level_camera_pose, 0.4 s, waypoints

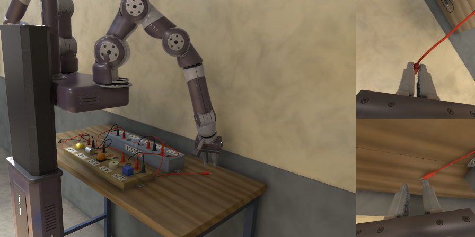R 150 449 1099, 20 90 38, -93 5 38, 27. L -601 49 1547, 71 46 53, -68 65 35, 11. Base. Camera 1348, 1 25 97, 100 -5 0
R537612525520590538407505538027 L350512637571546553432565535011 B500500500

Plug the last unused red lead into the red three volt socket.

R538615524520589541409502541027 L363524648578535551453588511000
